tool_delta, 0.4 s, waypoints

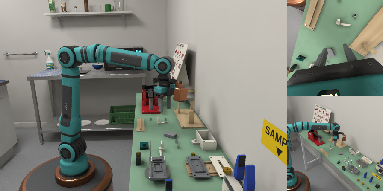R 100 371 1098, 0 100 1, 71 -1 71, 51. Camera 490, -1 26 96, 100 3 0

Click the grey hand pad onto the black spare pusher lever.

R428454543501499483500
